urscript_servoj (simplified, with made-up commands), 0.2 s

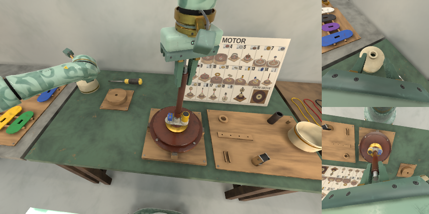R joints 127 16 -97 96 -97 107 -156, 436 -23 279, 0 0 -100, -35 94 0, 18. L joints 81 49 -84 84 51 -90 -62, 664 435 98, 58 56 -59, 70 -72 0, 49. Torso joints 288. Base. Head 6 50. Camera 163 8 494, 64 6 -77, 10 -100 0
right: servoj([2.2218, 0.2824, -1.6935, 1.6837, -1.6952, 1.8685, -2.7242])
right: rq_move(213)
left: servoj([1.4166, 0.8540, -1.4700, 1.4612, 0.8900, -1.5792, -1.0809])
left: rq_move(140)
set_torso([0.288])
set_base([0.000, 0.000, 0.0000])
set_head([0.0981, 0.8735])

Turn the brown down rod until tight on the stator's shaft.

right: servoj([2.2208, 0.2821, -1.6929, 1.6836, -1.6954, 1.8686, -2.7138])
right: rq_move(254)
set_base([0.000, 0.000, 0.0001])
set_head([0.0998, 0.8739])
